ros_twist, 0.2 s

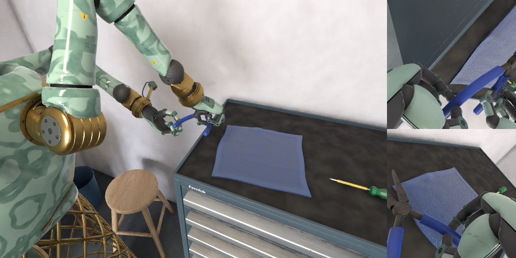R 360 -316 1059, 13 14 -98, 41 -91 -7, 1, tips 15 28 90, 16 46 91, 5 37 52. L 322 -246 1072, -5 -97 23, 9 22 97, 2, tips 15 -27 90, 16 -46 92, 6 -37 54. Camera -97 -507 1416, 71 38 -59, 44 -90 -4

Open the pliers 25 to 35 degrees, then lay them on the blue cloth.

right_twist: {linear: {x: -0.001, y: -0.002, z: 0.000}, angular: {x: 0.00, y: 0.00, z: 0.00}}
right_gripper: {position: 0.000}
right_thumb: {thumb_x: 0.000, thumb_y: 0.000, thumb_z: 0.000}
right_index: {index_x: 0.000, index_y: 0.000, index_z: 0.000}
right_middle: {middle_x: 0.000, middle_y: 0.000, middle_z: 0.000}
left_twist: {linear: {x: 0.006, y: 0.016, z: -0.002}, angular: {x: -0.04, y: 0.02, z: -0.19}}
left_gripper: {position: 0.000}
left_thumb: {thumb_x: 0.000, thumb_y: 0.000, thumb_z: 0.000}
left_index: {index_x: 0.000, index_y: 0.000, index_z: 0.000}
left_middle: {middle_x: 0.000, middle_y: 0.000, middle_z: 0.000}
